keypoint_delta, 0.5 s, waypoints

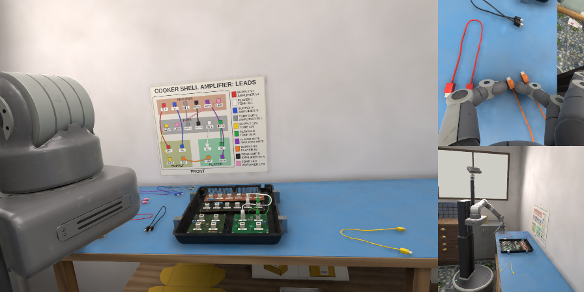R -464 426 787, 67 74 -6, 4 -12 -99, 13, tips 0 -19 158, 30 123 159, 0 17 160, -30 125 157. Base. Camera 437, -2 19 98, 100 8 0

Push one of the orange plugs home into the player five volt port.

R501503500499499495499501505t500505500i500502498m500500501r500500500 B500500500
